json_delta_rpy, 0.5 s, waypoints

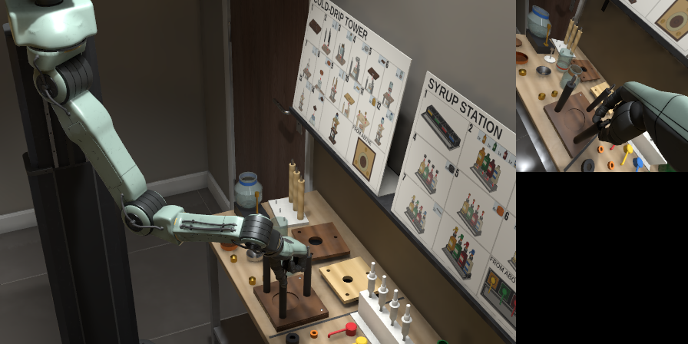R 428 462 168, 0 0 -100, -42 91 0, 0, tips 6 43 149, 33 66 150, 8 54 83, -14 50 74. Base. Camera 1899 -165 1520, -79 30 -54, 36 93 -1

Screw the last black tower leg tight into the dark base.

{"arm": {"position": {"x": 0.3, "y": 0.2, "z": 0.0}, "thumb": {"thumb_x": 17.1, "thumb_y": 10.3, "thumb_z": -4.7}, "index": {"index_x": -8.2, "index_y": -10.5, "index_z": -5.7}, "middle": {"middle_x": 0.0, "middle_y": 0.0, "middle_z": 0.7}, "ring": {"ring_x": 0.0, "ring_y": 0.0, "ring_z": 1.5}}, "base": {"forward": -0.1, "left": 0.0, "turn_left": 0.0}}
